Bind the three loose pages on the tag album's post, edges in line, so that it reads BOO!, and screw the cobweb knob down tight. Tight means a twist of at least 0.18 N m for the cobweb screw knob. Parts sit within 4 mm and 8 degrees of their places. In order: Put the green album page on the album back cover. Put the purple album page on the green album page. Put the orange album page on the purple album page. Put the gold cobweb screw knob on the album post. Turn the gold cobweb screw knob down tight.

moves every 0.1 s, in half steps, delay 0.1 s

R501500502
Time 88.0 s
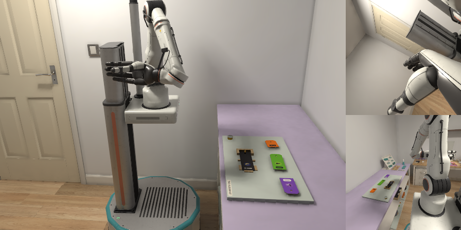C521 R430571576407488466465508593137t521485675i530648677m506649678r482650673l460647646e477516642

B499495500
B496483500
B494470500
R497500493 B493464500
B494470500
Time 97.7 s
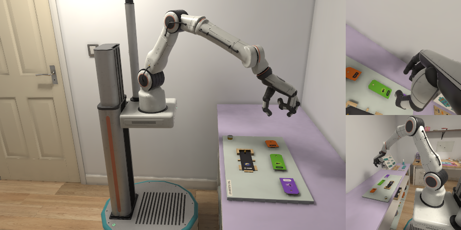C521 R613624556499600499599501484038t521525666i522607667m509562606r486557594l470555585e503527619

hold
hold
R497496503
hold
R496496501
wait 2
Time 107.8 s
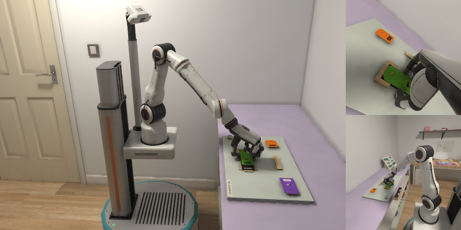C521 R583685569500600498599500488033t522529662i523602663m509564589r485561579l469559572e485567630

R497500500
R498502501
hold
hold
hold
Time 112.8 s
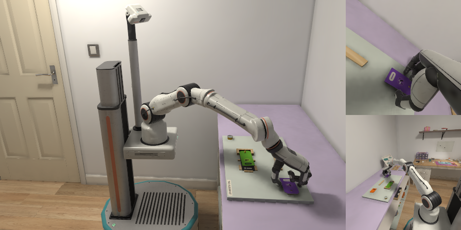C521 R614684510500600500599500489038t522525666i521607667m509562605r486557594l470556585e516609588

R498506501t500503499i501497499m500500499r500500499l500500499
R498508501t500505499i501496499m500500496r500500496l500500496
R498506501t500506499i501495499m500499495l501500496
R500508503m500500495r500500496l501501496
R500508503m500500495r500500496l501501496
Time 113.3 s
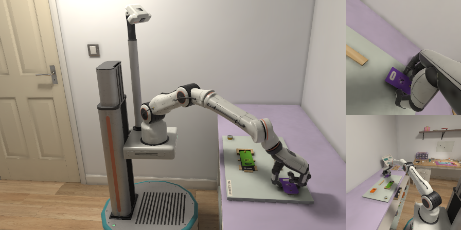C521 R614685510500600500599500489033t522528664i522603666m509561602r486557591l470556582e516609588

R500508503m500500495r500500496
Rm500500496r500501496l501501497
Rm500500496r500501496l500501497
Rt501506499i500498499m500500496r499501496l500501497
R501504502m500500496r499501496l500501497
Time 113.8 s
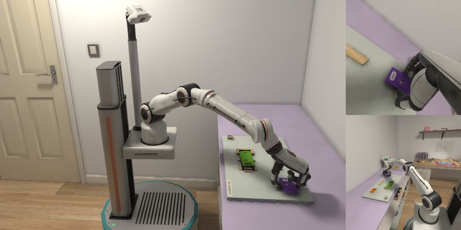C521 R614685510500600500599500488033t522527663i522602665m509561595r487558585l470557576e516609588

R501502502m500501497l500501497
R500498503t500506499m500502498r500502498
R500494503m500502498r500502498l500501499
R498486501i500498499
R498480501m500501499r499502499
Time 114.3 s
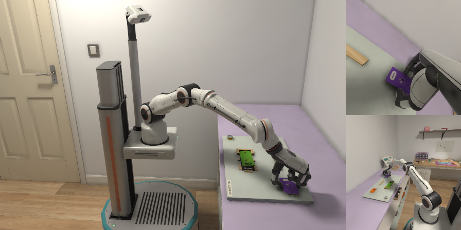C521 R614685510500600500599500489033t522529663i522602664m509563590r486559581l469559573e516609588

R498476501
R498480501i501496499
hold
hold
hold
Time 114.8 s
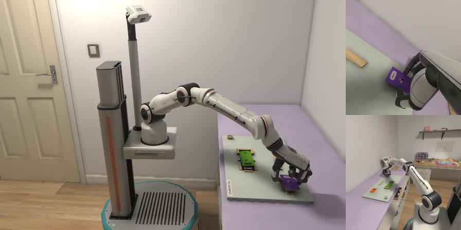C521 R614681510500600500599500489033t522530663i522603664m509564589r485561580l469559572e515608589

hold
R495496509500510500500
R490496519500522500500
R486492530500536500500
R481492534500546500500
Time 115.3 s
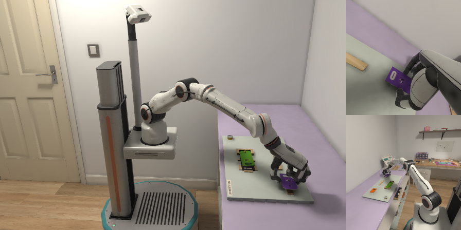C521 R613681513500600501597500477033t522530663i522603664m509564589r485561580l469559572e514603592

R482492535497548500500
R482492535497548500500
R485492535498544501500
R485494533498542501500
R486494530498540501500
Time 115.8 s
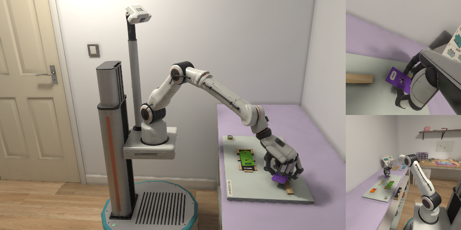C521 R609680522501600501578499437033t522530663i522603664m509564589r485561580l469559572e508586606

R484494531500538503500
R485494533500540503500
R485496533497542503500
R484496534498546504500
R481494536500552503500
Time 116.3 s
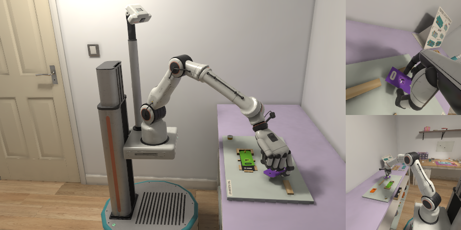C521 R605679530502600500547500412033t522530663i522603664m509564589r485561580l469559572e507580616

R479494538498556501500
R479494540497556503500
R480494542498556504500
R480496539501556504500
R480498539501556504500
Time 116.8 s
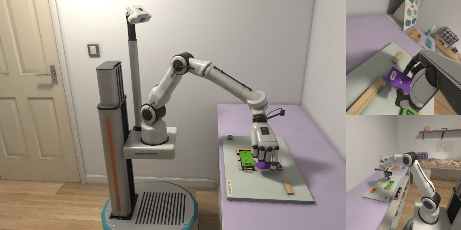C521 R600678540502600499497499400033t522530663i522603664m509564589r485561580l469559572e509579623

R479498540500558503500
R479500540500558503500t501503499
R480500539503556503500
R479500540503556503500
R479500540503558503500
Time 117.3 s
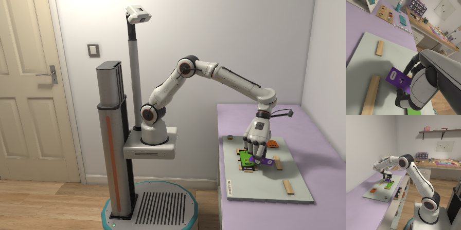C521 R594678551502600498445499416033t522530663i522603664m509564589r485561580l469559572e517583625

R480502539501556504500
R482502541501556502500
R480502542501558502500
R478502539503556503500
R478504539503556503500
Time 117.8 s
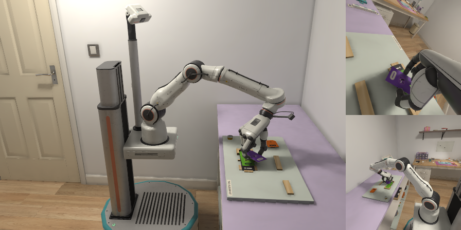C521 R589679562500600497410499457033t522530663i522603664m509564589r485561580l469559572e524589623

R479504538501556502500
R480504539503554500500
R482502535503550500500
R486502527503538500500
R490502516503524500500
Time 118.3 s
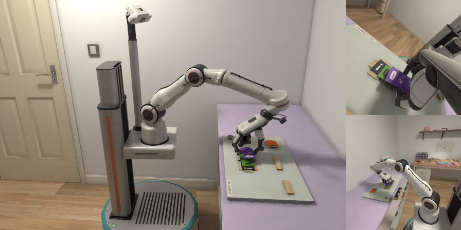C521 R584679572499600497400499504033t522530663i522603664m509564589r485561580l469559572e527594620

R494500508503512500500
hold
R498498501501500502500
hold
hold
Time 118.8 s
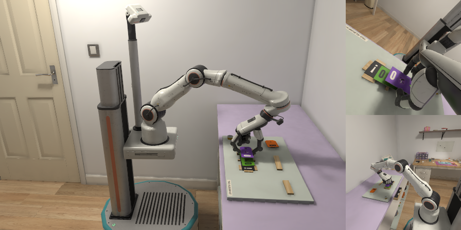C521 R583680573498600499401498512033t522530663i522603664m509564589r485561580l469559572e527595619

hold
hold
hold
R497500500
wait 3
R497502503500500497500
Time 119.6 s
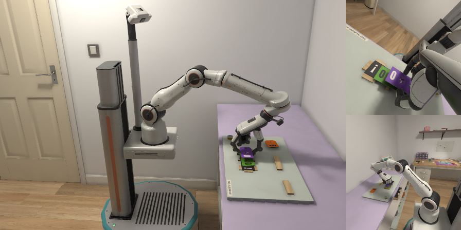C521 R583680573498600499401498512033t522530663i522603664m509564589r485561580l469559572e527595619

R497506503499498496500
R496506501
R496504501
R497504500
R499502498
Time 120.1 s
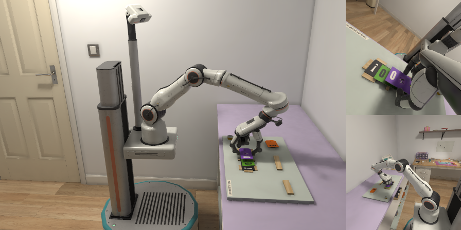C521 R583682573499600498401500511033t522530663i522603664m509564589r485561580l469559572e526593620

R500502500
R500502503
R498502504
R496502501
R497502500
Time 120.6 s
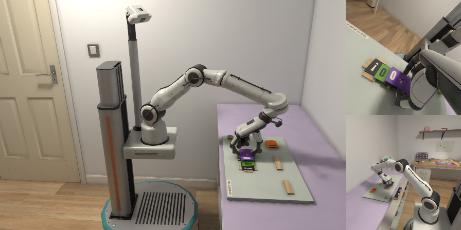C521 R583683573499600498401500511033t522530663i522603664m509564589r485561580l469559572e527594620

R500502500
R498502501
R497502503
R497502500
R499502498
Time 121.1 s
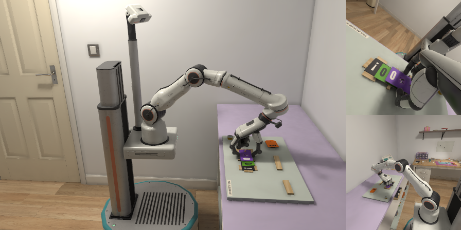C521 R583684573499600498401500511033t522530663i522603664m509564589r485561580l469559572e527594619

R500502500
R500500503
R497500503
R496502501
hold
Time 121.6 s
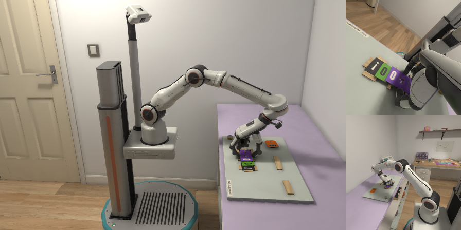C521 R583685573499600498401500511033t522530663i522603664m509564589r485561580l469559572e527594619

R500500500
hold
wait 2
Rt500502499i500498499
R498496501t500501500i500499500
R498492501t500499502i500501502
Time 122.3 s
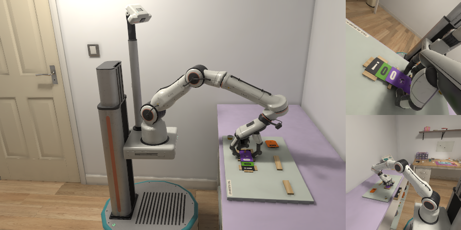C521 R583685573499600498401500511033t522529662i522603664m509564589r485561580l469559572e527594619

R498486501i500502504
R497472500t500500502
R498460501500496500500t500499503m500500501r500500501l500500501
R508460506500478500500t499498502i499501500m500499507r500498506l500500504
R517468515500458500500t499498501m500499508r500498505l501497507
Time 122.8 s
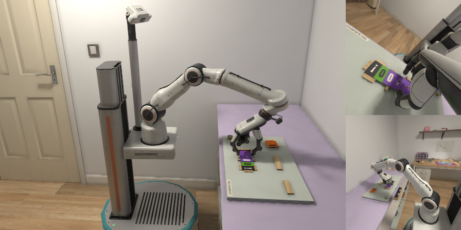C521 R583678573500600499400500507036t522528666i522605668m509564590r485561580l469559573e526593620

R525482521500444500500i499502500m500500508r500497509l502495506
R529492523498434501500m500500508l501497506
R529498523498430501500t500499500i500501500m500499507r500499507l501499505
R529498523500430500500m500499506r500500503
R529496523499430498500r500500503l501500502
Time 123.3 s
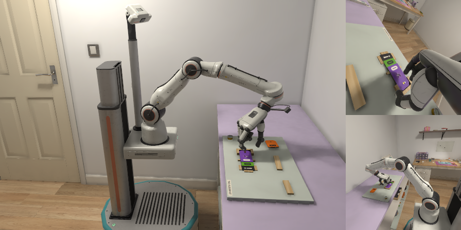C521 R590675578500600499410499457038t521526666i521607668m509563602r486557591l469555582e523586630

R529496523499430498500l500500501
R528496521499432498500
R529498523499432498500
R529498523499432498500
R529498523500430497500
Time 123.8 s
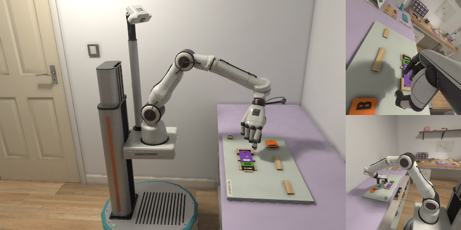C521 R599675585500600499462499408038t522526666i521607668m509562605r486557594l469555584e513577638

R528496521500432497500
R528496521500430497500
R529496523500430497500
R528496521500432497500
R528496521500432497500
